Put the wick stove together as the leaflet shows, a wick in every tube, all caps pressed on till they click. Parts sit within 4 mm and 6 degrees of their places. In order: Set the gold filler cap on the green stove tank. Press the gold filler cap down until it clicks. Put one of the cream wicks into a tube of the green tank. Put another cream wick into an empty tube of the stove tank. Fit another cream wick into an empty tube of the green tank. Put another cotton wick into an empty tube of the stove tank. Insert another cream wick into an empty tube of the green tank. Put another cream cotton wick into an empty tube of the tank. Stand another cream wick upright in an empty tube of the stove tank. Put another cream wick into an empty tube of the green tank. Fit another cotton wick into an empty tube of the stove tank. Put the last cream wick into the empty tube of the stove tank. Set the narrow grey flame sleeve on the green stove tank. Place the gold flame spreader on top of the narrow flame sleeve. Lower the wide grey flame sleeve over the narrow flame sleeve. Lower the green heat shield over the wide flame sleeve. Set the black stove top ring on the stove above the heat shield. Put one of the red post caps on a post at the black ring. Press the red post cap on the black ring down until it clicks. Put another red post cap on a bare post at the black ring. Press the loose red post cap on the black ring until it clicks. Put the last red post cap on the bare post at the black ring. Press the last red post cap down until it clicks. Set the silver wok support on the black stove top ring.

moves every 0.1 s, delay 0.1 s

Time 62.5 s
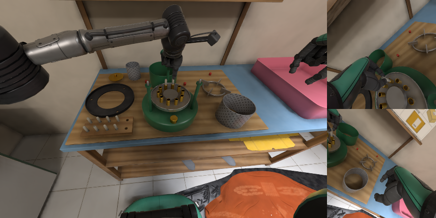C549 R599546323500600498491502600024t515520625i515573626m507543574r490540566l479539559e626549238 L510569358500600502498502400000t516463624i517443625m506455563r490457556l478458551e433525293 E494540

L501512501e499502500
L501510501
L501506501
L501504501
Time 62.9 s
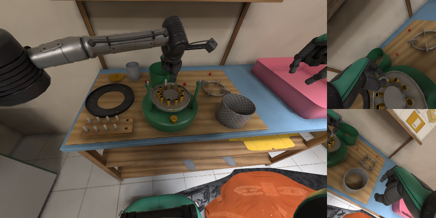C549 R599546323500600498491502600024t515520625i515573626m507543574r490540566l479539559e626549238 L510573358500600502498502400000t516463624i517443625m506455563r490457556l478458551e433526293 E494540

L501503501
hold
hold
hold
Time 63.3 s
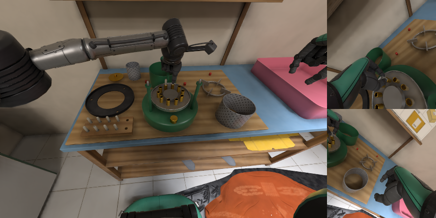C549 R599546323500600498491502600024t515520625i515573626m507543574r490540566l479539559e626549238 L510573358500600502498502400000t516463624i517443625m506455563r490457556l478458551e433527293 E494540

Lt500496499i500505499
Lt500499500i500501500
Lt500501500i500499500
Lt500502500i500498500
Lt500502500
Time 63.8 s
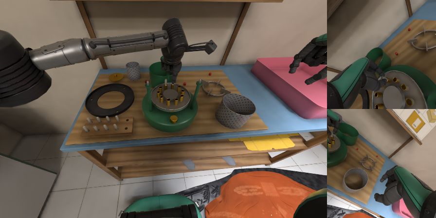C549 R599546323500600498491502600024t515520625i515573626m507543574r490540566l479539559e626549238 L510573358500600502498502400002t516464625i517441626m506455563r490457556l478458551e433527293 E494540

Lt500503500i500497500
Lt500506500i499495500m500502503r500500503l501502502
Lm500501503r500501504l500501503
Lm500501507r501503505l501502506
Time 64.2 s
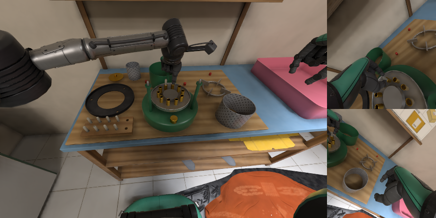C549 R599546323500600498491502600024t515520625i515573626m507543574r490540566l479539559e626549238 L510573358500600502498502400008t516470625i516437626m506456565r490458558l478459553e433527293 E494540

Lr500502505l500501503
Lm500500503r500500504
Lm500500502r500499503l500500502
L501496501m500500502r500500502
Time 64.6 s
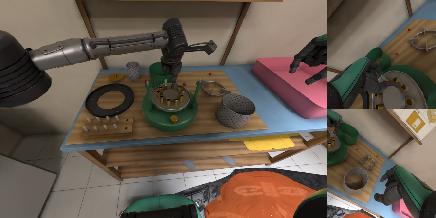C549 R599546323500600498491502600024t515520625i515573626m507543574r490540566l479539559e626549238 L510573358500600502498502400010t516471624i516436626m506456570r490459564l478460556e433527293 E494540

L501488501r500500502
L496477498500502500500i499500499m500500502l500500502
L489468494500504500500m500500502r500500501
L477465488500507500500m500500502
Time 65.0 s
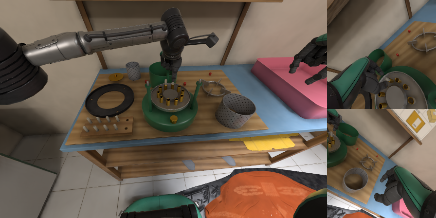C549 R599546323500600498491502600024t515520625i515573626m507543574r490540566l479539559e626549238 L508566356500600502495502400010t516471625i515436625m506457573r490459566l478460559e430524292 E494540

L466469481500509500500m500500502l501501501e457487486
L456478475499510500500e446493480
L452485473499511500500e443499475
L450493472498512500500e445503471
